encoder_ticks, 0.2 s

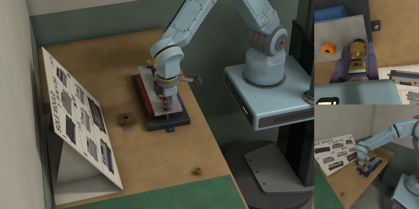R joints -29 29 1 98 -18 62 11, 503 258 86, 1 0 -100, -6 100 0, 28. Torso joints 454. Base. Camera 808 1521 1106, -16 -77 -62, -97 24 -4
1713,2377,2061,3164,1848,2750,2172,28,454,0,0,2048

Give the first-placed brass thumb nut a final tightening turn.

1686,2379,2018,3158,1879,2752,2319,0,455,0,0,2048
